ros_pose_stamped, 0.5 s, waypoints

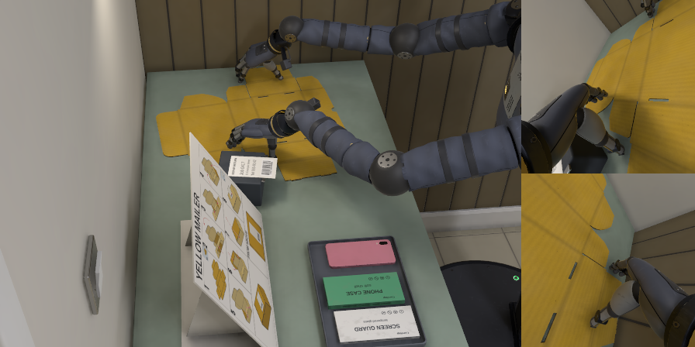R 754 -375 816, -3 -35 -94, 99 11 -7, 96, tips 15 -12 123, 20 108 123, 4 106 125, -13 107 122, -28 104 102. L 714 -21 820, 19 1 -98, -87 47 -17, 96, tips 12 13 122, 21 -106 124, 4 -106 125, -13 -107 122, -28 -104 102. Base. Camera 461 1423 2017, 12 -75 -65, -99 -15 -1
right_pose: {position: {x: 0.7544, y: -0.3753, z: 0.8162}, orientation: {x: 0.651, y: 0.738, z: -0.143, w: 0.107}}
right_gripper: {position: 0.0960}
right_thumb: {thumb_x: 0.0150, thumb_y: -0.0120, thumb_z: 0.1231}
right_index: {index_x: 0.0198, index_y: 0.1076, index_z: 0.1233}
right_middle: {middle_x: 0.0040, middle_y: 0.1063, middle_z: 0.1253}
right_ring: {ring_x: -0.0125, ring_y: 0.1067, ring_z: 0.1216}
right_little: {little_x: -0.0281, little_y: 0.1044, little_z: 0.1022}
left_pose: {position: {x: 0.7144, y: -0.0214, z: 0.8203}, orientation: {x: -0.513, y: 0.853, z: -0.045, w: 0.087}}
left_gripper: {position: 0.0960}
left_thumb: {thumb_x: 0.0119, thumb_y: 0.0125, thumb_z: 0.1225}
left_index: {index_x: 0.0211, index_y: -0.1057, index_z: 0.1242}
left_middle: {middle_x: 0.0040, middle_y: -0.1062, middle_z: 0.1253}
left_ring: {ring_x: -0.0125, ring_y: -0.1069, ring_z: 0.1216}
left_little: {little_x: -0.0281, little_y: -0.1044, little_z: 0.1022}
base: {forward: 0.0000, left: 0.0000, turn_left: 0.000}

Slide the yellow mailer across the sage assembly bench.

right_pose: {position: {x: 0.7011, y: -0.3791, z: 0.8181}, orientation: {x: 0.661, y: 0.729, z: -0.150, w: 0.099}}
right_thumb: {thumb_x: 0.0149, thumb_y: -0.0120, thumb_z: 0.1231}
right_index: {index_x: 0.0225, index_y: 0.1044, index_z: 0.1247}
left_pose: {position: {x: 0.6811, y: -0.0421, z: 0.8212}, orientation: {x: -0.499, y: 0.861, z: -0.050, w: 0.090}}
left_thumb: {thumb_x: 0.0180, thumb_y: 0.0122, thumb_z: 0.1233}
